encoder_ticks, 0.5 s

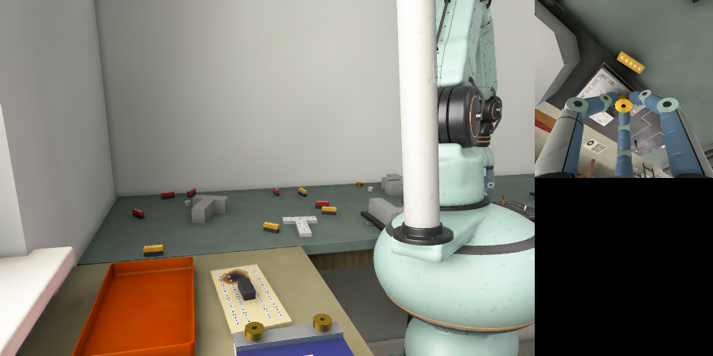R joints 83 31 125 18 25 9, 23 -400 50, 0 0 -100, -32 -95 0, 19, tips 0 -18 146, 15 8 146, -15 9 146. Torso joints 280. Base. Camera -327 775 381, 70 -67 -25, -70 -72 0
2993,2401,3466,2252,2327,2152,19,0,-18,146,15,8,146,-15,9,146,280,0,0,2048

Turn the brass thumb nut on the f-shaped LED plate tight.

2994,2399,3466,2253,2328,2911,4,0,-7,141,2,2,139,-2,-1,139,280,0,0,2048
